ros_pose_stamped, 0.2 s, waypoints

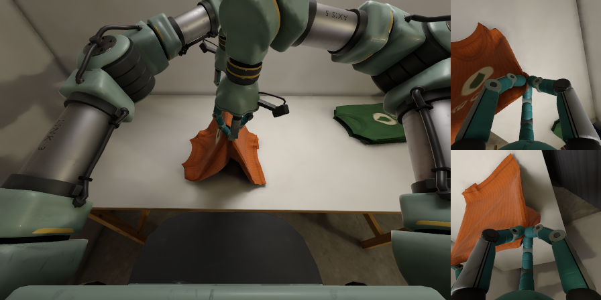R 404 -14 1057, 10 11 -99, -52 86 4, 0, tips 0 -10 144, 6 2 142, -4 7 142. L 653 -10 1058, 32 1 -95, 95 1 32, 3, tips 0 10 144, 9 -4 143, -9 -2 143. Base. Head 0 48. Camera 106 -1 1322, 67 0 -75, 0 -100 0
right_pose: {position: {x: 0.4038, y: -0.0140, z: 1.0573}, orientation: {x: -0.266, y: 0.961, z: 0.038, w: 0.063}}
right_gripper: {position: 0.0002}
right_thumb: {thumb_x: 0.0000, thumb_y: -0.0103, thumb_z: 0.1441}
right_index: {index_x: 0.0059, index_y: 0.0025, index_z: 0.1420}
right_middle: {middle_x: -0.0038, middle_y: 0.0066, middle_z: 0.1424}
left_pose: {position: {x: 0.6533, y: -0.0103, z: 1.0579}, orientation: {x: 0.695, y: 0.701, z: 0.116, w: 0.113}}
left_gripper: {position: 0.0034}
left_thumb: {thumb_x: 0.0000, thumb_y: 0.0103, thumb_z: 0.1436}
left_index: {index_x: 0.0086, index_y: -0.0039, index_z: 0.1433}
left_middle: {middle_x: -0.0090, middle_y: -0.0024, middle_z: 0.1428}
base: {forward: 0.0000, left: 0.0000, turn_left: 0.000}
head: {pan: 0.001, tilt: 0.837}

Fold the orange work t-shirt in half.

right_pose: {position: {x: 0.4035, y: -0.0135, z: 1.0917}, orientation: {x: -0.266, y: 0.961, z: 0.038, w: 0.063}}
right_gripper: {position: 0.0098}
right_thumb: {thumb_x: 0.0000, thumb_y: 0.0073, thumb_z: 0.1337}
right_index: {index_x: -0.0133, index_y: -0.0080, index_z: 0.1271}
right_middle: {middle_x: 0.0137, middle_y: -0.0084, middle_z: 0.1271}
left_pose: {position: {x: 0.6534, y: -0.0100, z: 1.0924}, orientation: {x: 0.695, y: 0.701, z: 0.117, w: 0.112}}
left_gripper: {position: 0.0080}
left_thumb: {thumb_x: 0.0000, thumb_y: -0.0062, thumb_z: 0.1336}
left_index: {index_x: -0.0143, index_y: 0.0076, index_z: 0.1271}
left_middle: {middle_x: 0.0125, middle_y: 0.0068, middle_z: 0.1279}
base: {forward: 0.0001, left: 0.0001, turn_left: 0.000}
head: {pan: -0.001, tilt: 0.836}
